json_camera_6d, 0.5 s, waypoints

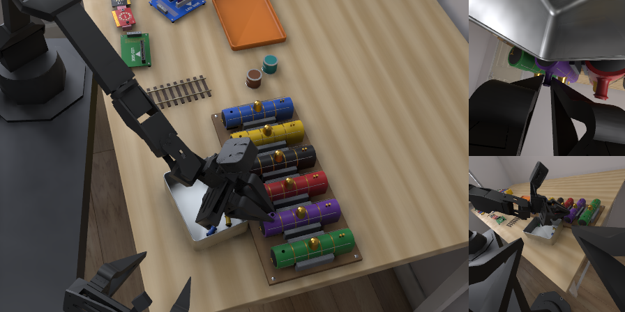R -93 153 698, 41 -48 77, 87 45 -18, 66. L 55 93 868, 79 55 27, 36 -77 52, 10. Camera 836, 5 -55 -83
{"right": {"position": [-0.093, 0.153, 0.698], "rotation": [0.268, -0.748, -0.607, 0.873, 0.455, -0.176], "gripper": 0.066}, "left": {"position": [0.055, 0.093, 0.868], "rotation": [-0.499, 0.316, 0.807, 0.355, -0.775, 0.523], "gripper": 0.010}}

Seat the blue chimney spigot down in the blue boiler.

{"right": {"position": [-0.093, 0.153, 0.698], "rotation": [0.268, -0.749, -0.606, 0.873, 0.455, -0.176], "gripper": 0.066}, "left": {"position": [0.054, 0.093, 0.870], "rotation": [-0.508, 0.308, 0.804, 0.354, -0.777, 0.521], "gripper": 0.026}}
